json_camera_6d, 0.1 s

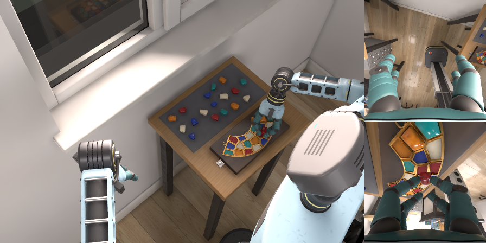R 294 34 1479, -17 78 61, 93 32 -16, 16, tips 19 -16 131, 19 16 131, -19 12 130, -19 -12 130. L -174 179 1016, -1 49 87, 58 -71 41, 112, tips 19 66 131, 19 -66 131, -19 -66 131, -19 66 131. Base. Camera 1366, 2 -49 -87
{"right": {"position": [0.294, 0.034, 1.479], "rotation": [0.317, -0.543, 0.778, 0.934, 0.322, -0.155], "gripper": 0.016, "thumb": [0.019, -0.016, 0.131], "index": [0.019, 0.016, 0.131], "middle": [-0.019, 0.012, 0.130], "ring": [-0.019, -0.012, 0.130]}, "left": {"position": [-0.174, 0.179, 1.016], "rotation": [-0.815, -0.511, 0.274, 0.579, -0.706, 0.407], "gripper": 0.112, "thumb": [0.019, 0.066, 0.131], "index": [0.019, -0.066, 0.131], "middle": [-0.019, -0.066, 0.131], "ring": [-0.019, 0.066, 0.131]}, "base": [0.000, 0.000, 0.000]}

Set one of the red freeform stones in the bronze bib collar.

{"right": {"position": [0.314, 0.038, 1.485], "rotation": [0.281, -0.556, 0.782, 0.949, 0.281, -0.141], "gripper": 0.001, "thumb": [0.019, -0.014, 0.130], "index": [0.019, 0.013, 0.130], "middle": [-0.019, 0.013, 0.130], "ring": [-0.019, -0.012, 0.130]}, "left": {"position": [-0.174, 0.179, 1.016], "rotation": [-0.815, -0.511, 0.273, 0.580, -0.706, 0.407], "gripper": 0.112, "thumb": [0.019, 0.066, 0.131], "index": [0.019, -0.066, 0.131], "middle": [-0.019, -0.066, 0.131], "ring": [-0.019, 0.066, 0.131]}, "base": [0.000, 0.000, 0.000]}
